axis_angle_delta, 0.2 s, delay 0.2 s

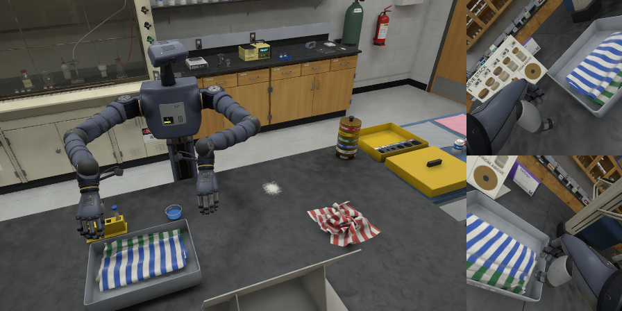R 757 -262 162, 10 1 -99, 99 4 10, 29, tips 15 25 124, 21 69 126, 4 69 125, -12 69 122, -28 71 109. L 706 97 155, 7 -1 -100, -99 12 -7, 40, tips 15 -20 124, 21 -74 126, 4 -74 125, -13 -75 121, -28 -77 110. Base. Camera 1571 97 899, -84 12 -52, 17 98 -5

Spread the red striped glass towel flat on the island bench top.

right position: 0.0 0.0 0.0; gripper: 2.9; thumb: 0.0 0.0 0.0; index: 0.0 0.0 0.0; middle: 0.0 0.0 0.1; ring: 0.0 0.0 0.0; little: 0.0 0.0 0.0
left position: -1.3 9.0 -0.5; rotation: 0.04 0.28 0.96 3.5; gripper: 4.0; thumb: 0.0 0.0 0.0; index: 0.0 0.0 0.0; middle: 0.0 0.1 0.0; ring: 0.0 0.0 0.0; little: 0.0 0.0 0.0
base: 0.0 0.0 0.0
